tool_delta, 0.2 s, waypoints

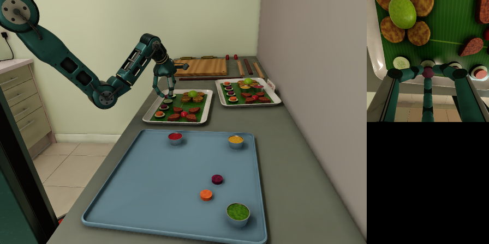R -95 382 1018, 0 100 0, -55 0 -83, 24, tips 0 -19 152, 18 10 152, -18 10 152. Base. Camera 427, -3 46 89, 100 6 0

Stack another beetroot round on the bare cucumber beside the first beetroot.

R501499510500500500485t500505498i494496497m506497497 B500500500
